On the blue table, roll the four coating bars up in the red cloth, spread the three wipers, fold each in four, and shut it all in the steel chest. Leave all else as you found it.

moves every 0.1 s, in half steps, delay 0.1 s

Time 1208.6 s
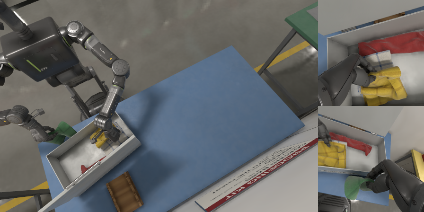C567 R338747314510596525531521407000t514533625i524549625m506548626r490542558l478541553e246704318 L408774313449585511426450544000t516464625i525451625m506451625r490458559l478459554e439710395

L490458512495498490500
L488460514495498490500
L487460518494498489500
L486460519492500488500
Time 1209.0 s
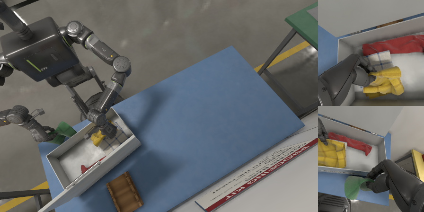C567 R338747314510596525531521407000t514533625i524549625m506548626r490542558l478541553e246704318 L406766316455589506421457545000t516464625i525451625m506451625r490458559l478459554e441706396

L485458521492500488500
L483458520492500488500e507474501
L483458520494500489500
L483458520495500488500
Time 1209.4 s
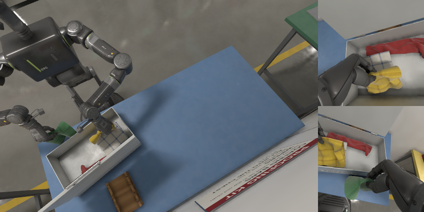C567 R338747314510596525531521407000t514533625i524549625m506548626r490542558l478541553e246704318 L403758319463593501418467547000t516464625i525451625m506451625r490458559l478459554e443701398

L485460521493500486500
L482462521492500488500
L483470523494500489500
L485472521495500490500
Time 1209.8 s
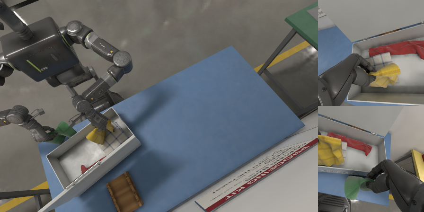C567 R338747314510596525531521407000t514533625i524549625m506548626r490542558l478541553e246704318 L399751323472596496415477548000t516464625i525451625m506451625r490458559l478459554e444698398

L485476521497502492500
L485480521495502493500
L483480520495500493500
L487482518497500492500
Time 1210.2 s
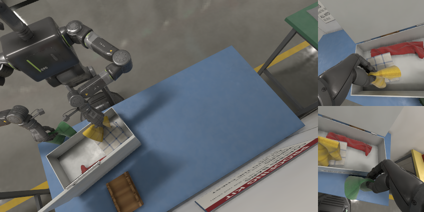C567 R338747314510596525531521407000t514533625i524549625m506548626r490542558l478541553e246704318 L396747326477597493415483549000t516464625i525451625m506451625r490458559l478459554e443696397

L491486513
L496494507498500499500
hold
hold
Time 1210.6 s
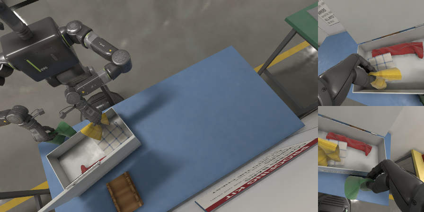C567 R338747314510596525531521407000t514533625i524549625m506548626r490542558l478541553e246704318 L395745328479597492414486549000t516464625i525451625m506451625r490458559l478459554e443695397

hold
hold
hold
hold
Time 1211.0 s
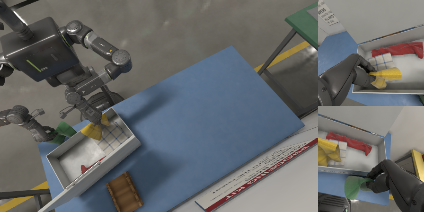C567 R338747314510596525531521407000t514533625i524549625m506548626r490542558l478541553e246704318 L395746328479597492414486549000t516464625i525451625m506451625r490458559l478459554e443695397

hold
hold
hold
hold
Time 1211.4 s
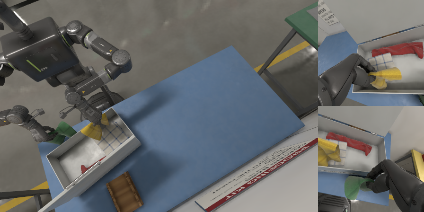C567 R338747314510596525531521407000t514533625i524549625m506548626r490542558l478541553e246704318 L395746328479597492414486549000t516464625i525451625m506451625r490458559l478459554e443695397

hold
hold
hold
hold
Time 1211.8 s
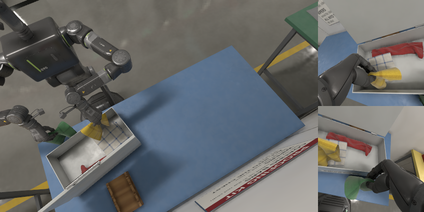C567 R338747314510596525531521407000t514533625i524549625m506548626r490542558l478541553e246704318 L395746328479597492414486549000t516464625i525451625m506451625r490458559l478459554e443695397

hold
hold
hold
hold
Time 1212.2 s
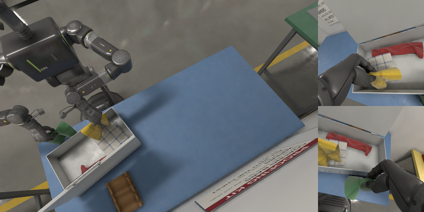C567 R338747314510596525531521407000t514533625i524549625m506548626r490542558l478541553e246704318 L395746328479597492414486549000t516464625i525451625m506451625r490458559l478459554e443695397

hold
L506474500500500497500e500478497
L510450498498502496500
L514436496498502496500
L515438497498502496500
